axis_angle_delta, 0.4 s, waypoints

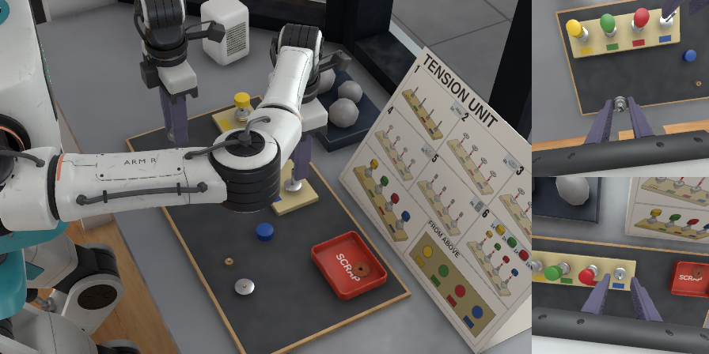R 520 -58 92, 0 0 -100, 10 -100 0, 42. L 337 57 125, 0 0 -100, 14 -99 0, 31. Base. Camera 164 -927 1066, 22 64 -73, 95 -32 1

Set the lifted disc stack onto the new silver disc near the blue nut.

right position: -6.5 -11.9 1.5; rotation: -0.08 0.98 0.21 0.2
left position: 7.6 -4.7 -0.5; gripper: 2.7
base: 0.0 0.0 0.0
